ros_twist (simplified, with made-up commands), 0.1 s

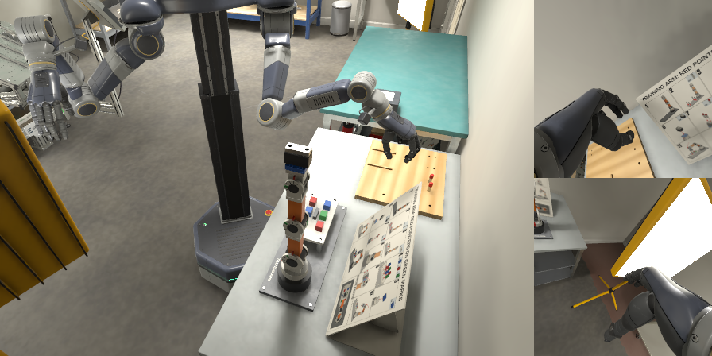R 348 -438 470, 0 0 -100, 100 0 0, 96, tips 15 -12 123, 21 106 124, 4 106 125, -13 107 122, -28 104 102. L 534 463 315, 7 10 -99, -58 -80 -13, 33, tips 16 -23 124, 24 -71 126, 6 -71 125, -10 -40 66, -22 -39 60. Base. Camera 1245 -67 972, -73 14 -67, 22 98 -3

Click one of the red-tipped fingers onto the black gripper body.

right_twist: {linear: {x: 0.000, y: 0.000, z: 0.000}, angular: {x: 0.00, y: 0.00, z: 0.00}}
right_gripper: {position: 0.096}
right_thumb: {thumb_x: 0.000, thumb_y: 0.000, thumb_z: 0.000}
right_index: {index_x: 0.000, index_y: 0.000, index_z: 0.000}
right_middle: {middle_x: 0.000, middle_y: 0.000, middle_z: 0.000}
right_ring: {ring_x: 0.000, ring_y: 0.000, ring_z: 0.000}
right_little: {little_x: 0.000, little_y: 0.000, little_z: 0.000}
left_twist: {linear: {x: -0.066, y: 0.174, z: -0.142}, angular: {x: 0.03, y: -0.07, z: -0.01}}
left_gripper: {position: 0.033}
left_thumb: {thumb_x: 0.000, thumb_y: 0.000, thumb_z: 0.000}
left_index: {index_x: 0.000, index_y: 0.000, index_z: 0.000}
left_middle: {middle_x: 0.000, middle_y: 0.000, middle_z: 0.000}
left_ring: {ring_x: 0.000, ring_y: 0.000, ring_z: 0.000}
left_little: {little_x: 0.000, little_y: 0.000, little_z: 0.000}
cmd_vel: {linear: {x: 0.000, y: 0.000}, angular: {z: 0.00}}
